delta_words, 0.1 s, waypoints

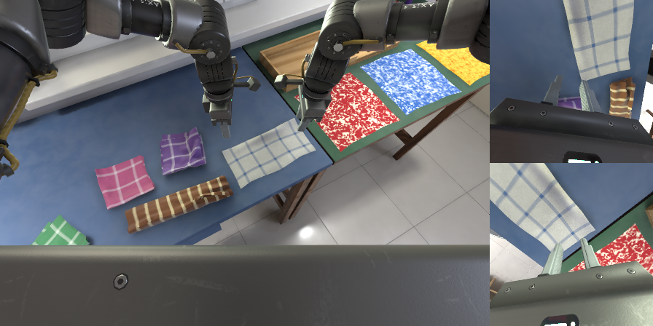R 162 555 432, -5 100 5, 0 -5 100, 34. L -52 557 409, 6 100 -7, 0 -7 -100, 34. Base. Head 0 62. Camera 1409, 0 88 47, 100 0 0

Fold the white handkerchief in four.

R right 4 up 3 near 38 tipaway 2 cw 18 tipleft 2 open 5 L right 14 up 2 away 8 tipnear 1 cw 18 tipright 2 open 5 B500500500 E499500
